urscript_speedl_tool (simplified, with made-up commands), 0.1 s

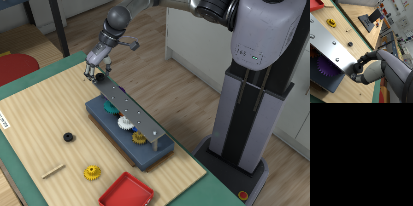R -173 718 779, 1 100 1, -80 1 -59, 35, tips 13 15 104, 20 63 105, 5 63 105, -8 34 55. Base. Camera 1730, 0 74 68, 100 -1 0

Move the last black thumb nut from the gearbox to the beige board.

speedl(in_tool([0.004, -0.003, 0.000, 0.05, -0.04, 2.07]), a=5)
rq_move(145)
set_thumb([0.000, 0.000, 0.000])
set_index([0.000, 0.000, 0.000])
set_middle([0.000, 0.000, 0.000])
set_ring([0.000, 0.000, 0.000])
set_base([0.000, 0.000, 0.00])
